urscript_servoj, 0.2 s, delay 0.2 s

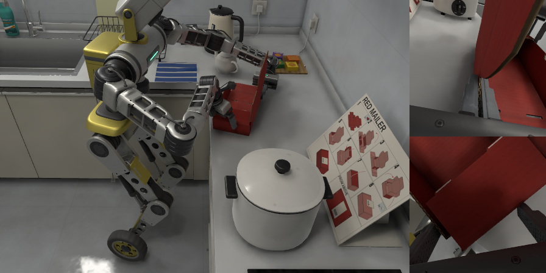R joints 76 25 -87 118 -117 75 32, 374 25 62, 22 33 -92, 87 -49 3, 110. L joints 57 47 -69 47 -30 91 -107, 494 253 54, -7 -96 -26, -100 7 1, 3. Torso joints 357. Base. Camera 573 -1060 896, -18 74 -64, 97 26 2
servoj([1.3179, 0.4407, -1.5169, 2.0554, -2.0336, 1.3007, 0.5611]) # right
rq_move(0) # right
servoj([0.9987, 0.8176, -1.2052, 0.8248, -0.5173, 1.5849, -1.8760]) # left
rq_move(249) # left
set_torso([0.357])
set_base([0.000, 0.000, 0.0000])

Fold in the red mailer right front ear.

servoj([1.3153, 0.4608, -1.5241, 2.0542, -2.0561, 1.2186, 0.4062]) # right
servoj([1.0016, 0.8086, -1.2129, 0.8169, -0.5318, 1.5905, -1.8821]) # left
rq_move(255) # left
set_base([0.000, 0.000, 0.0003])
